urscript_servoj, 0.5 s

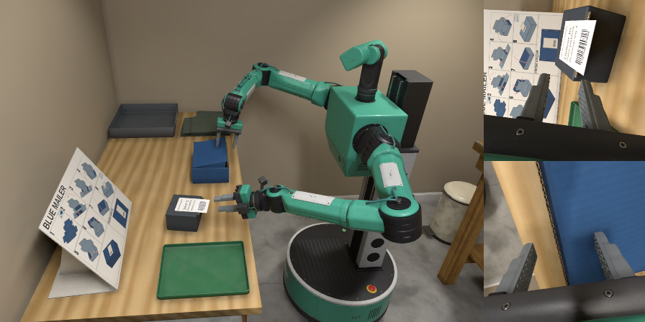R joints 100 33 -97 101 89 -84 -22, 609 -116 105, 16 0 -99, 99 0 16, 66. L joints 106 76 -122 120 3 -24 3, 646 338 122, 90 -31 -31, -31 4 -95, 33. Torso joints 507. Base. Camera 662 1304 880, -8 -85 -52, -100 8 2
servoj([1.7513, 0.5760, -1.6879, 1.7685, 1.5579, -1.4625, -0.3761]) # right
rq_move(102) # right
servoj([1.8562, 1.3192, -2.1249, 2.0929, 0.0596, -0.4160, 0.0449]) # left
rq_move(178) # left
set_torso([0.507])
set_base([0.000, 0.000, 0.0000])

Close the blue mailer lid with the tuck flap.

servoj([1.6930, 0.5423, -1.6854, 1.6634, 1.6659, -1.5109, -0.4574]) # right
servoj([1.8422, 1.3172, -2.1141, 2.0925, 0.0353, -0.4233, 0.0604]) # left
